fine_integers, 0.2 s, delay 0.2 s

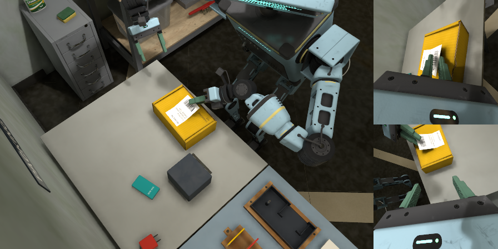R 492 -223 192, 13 61 -78, 98 -21 0, 80. L 486 2 105, 59 -63 -51, -62 6 -79, 14. Base. Camera 930 468 1116, -31 -36 -88, -75 66 0
49198,-22266,19244,-20430,-16528,-7153,8042,48592,207,10533,-14343,21649,-14549,1413,0,0,0

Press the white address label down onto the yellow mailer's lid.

49159,-22245,19262,-20431,-16529,-7153,8042,45960,429,12345,-14340,21660,-14544,1420,-1,5,1
